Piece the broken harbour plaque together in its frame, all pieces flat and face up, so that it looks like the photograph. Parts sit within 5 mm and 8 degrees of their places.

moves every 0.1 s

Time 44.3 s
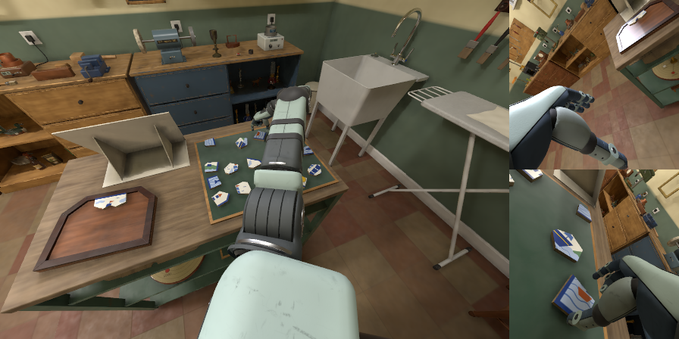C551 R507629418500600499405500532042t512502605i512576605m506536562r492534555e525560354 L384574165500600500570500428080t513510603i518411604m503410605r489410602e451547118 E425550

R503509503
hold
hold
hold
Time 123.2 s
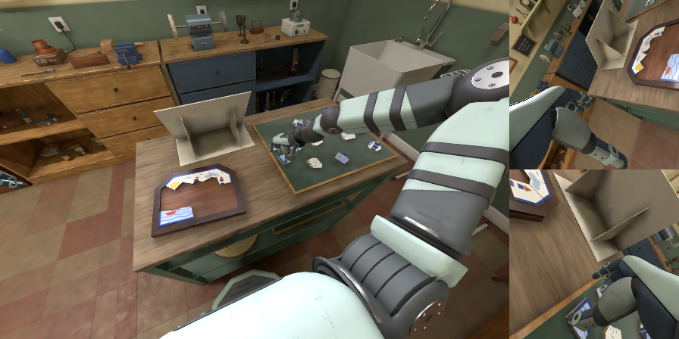C553 R523623360501600501433500574043t513501605i512576606m505537563r492534556e582531304 L378573284500600500484500401080t513510603i518411604m503410605r489410602e380546202 E479553

R552501505500532500500
R552501503500532500500t500499500i500501500
R551501501500531501500e516500485
R551502500500531501500e514500487
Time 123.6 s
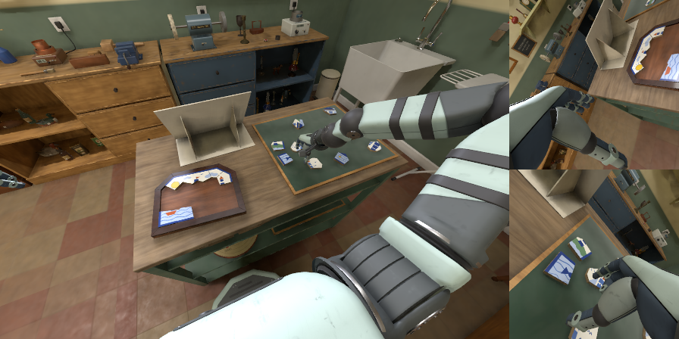C553 R548623361500600501481499598044t513500605i512577606m505537563r492534556e590531297 L378573284500600500484500401080t513510603i518411604m503410605r489410602e380546202 E479553

R546506499500527500500e508501493
R537511499500522500500e504503498
R523515500500514500500e501506504
R511516500500507499500e500507507
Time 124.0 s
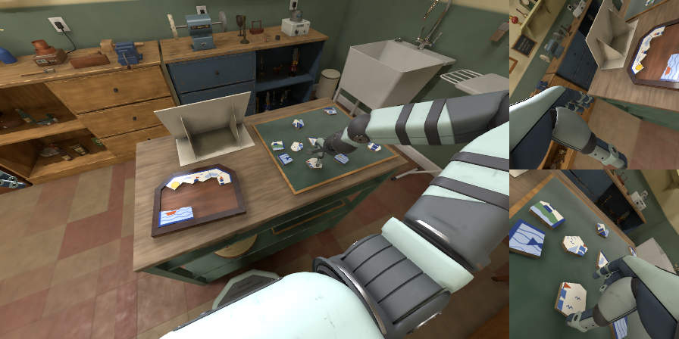C553 R562628361500600501509500600044t513500605i512577606m505537563r492534556e593533295 L378573284500600500484500401080t513510603i518411604m503410605r489410602e380546202 E479553

R504510499e499504505
R501504499
R500501499500500500500
hold
hold
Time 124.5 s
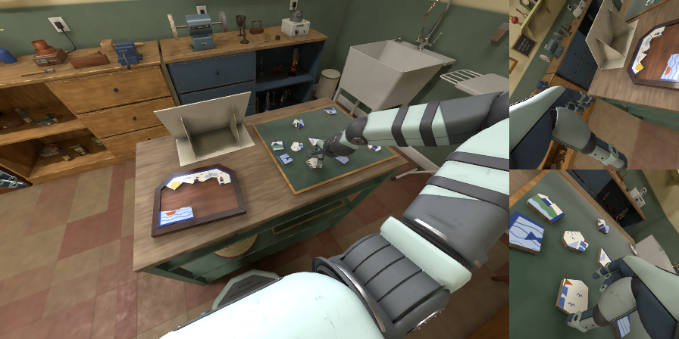C553 R562630361500600500510500599044t513500605i512577606m505537563r492534556e593534297 L378573284500600500484500401080t513510603i518411604m503410605r489410602e380546202 E479553

R500505499499500500500
R499509499
R499512499
R500514499t500501500
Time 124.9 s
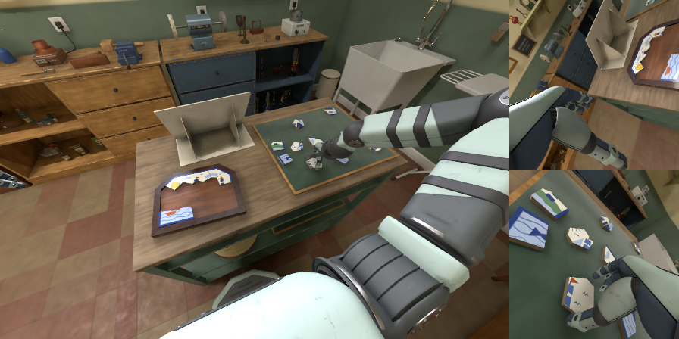C553 R562634361500600499510501599044t513500605i512577606m505537563r492534556e593536299 L378573284500600500484500401080t513510603i518411604m503410605r489410602e380546202 E479553

R501511499t500502500
R501506499t500506500i500495500m500500498r500500498
Rt500501500i500499500m500500499r500500499
Rt500503500i500498500
R500501500t500499500i500501500m500500501r500500501
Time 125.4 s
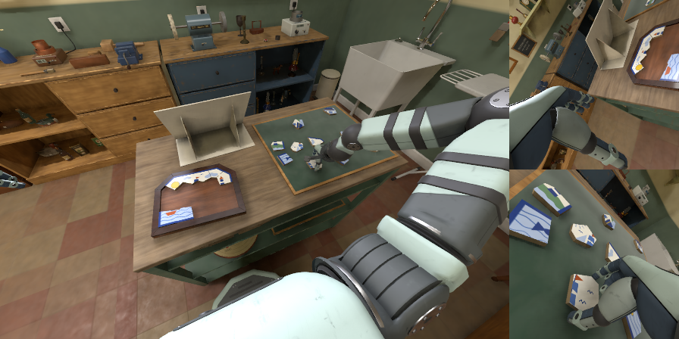C553 R562636361500600499510500599040t513504605i512575606m505537561r492534555e593537300 L378573284500600500484500401080t513510603i518411604m503410605r489410602e380546202 E479553

Rt500503500i500497500
Rt500504500i500494500
Ri500492500
Rt500503500i500498500
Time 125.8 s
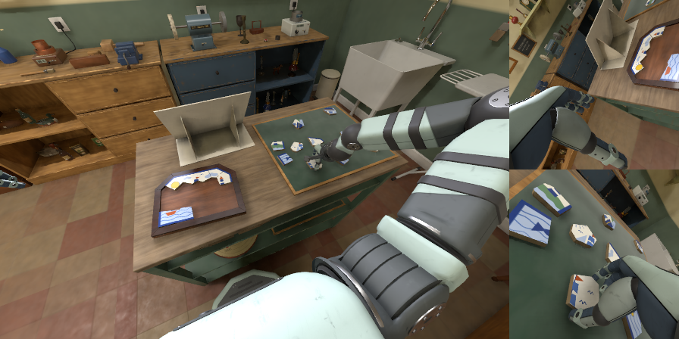C553 R562636361500600499510501599034t513507605i512570606m505537562r492534556e593537300 L378573284500600500484500401080t513510603i518411604m503410605r489410602e380546202 E479553

Rt500499500i500502500
Rt500504500i500498500m500500499r500500499
Rt500508499i501492499m500500497r500500497
Rt500511499i501489499
Rm500500497
Rt501513499i501488499m500500497r500500498
Rr500500498
Rm500500497r500500498
